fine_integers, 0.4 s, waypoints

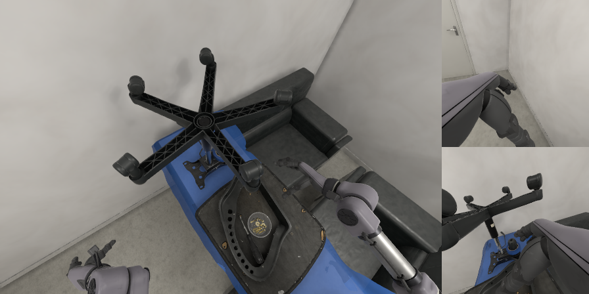R 432 -251 1210, 10 76 -65, 99 -5 9, 96, tips 15 -12 123, 26 105 124, 5 106 125, -16 106 122, -40 102 103. L 294 402 1121, 60 16 -78, 36 -93 8, 96, tips 15 12 123, 26 -105 124, 5 -106 125, -16 -106 122, -40 -102 103. Base. Head -8 59. Camera 227 -9 1827, 51 -7 -86, -13 -99 0
43175,-25124,121026,-17441,-17308,-8991,9600,1504,-1206,12306,2592,10546,12442,500,10636,12531,-1610,10621,12173,-3973,10204,10318,29447,40225,112055,-28668,-5696,-10204,9600,1502,1196,12309,2592,-10542,12444,500,-10619,12530,-1612,-10638,12166,-3972,-10203,10318,0,0,0,-1353,10354

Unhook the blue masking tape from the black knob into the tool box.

43202,-25136,121037,-17451,-17305,-9007,9600,1499,-1201,12307,2592,10539,12445,500,10631,12533,-1610,10615,12175,-3972,10200,10320,29460,40250,112058,-28644,-5709,-10181,9600,1500,1195,12310,2592,-10540,12445,500,-10616,12531,-1612,-10638,12167,-3972,-10201,10319,3494,478,1399,-1351,10354
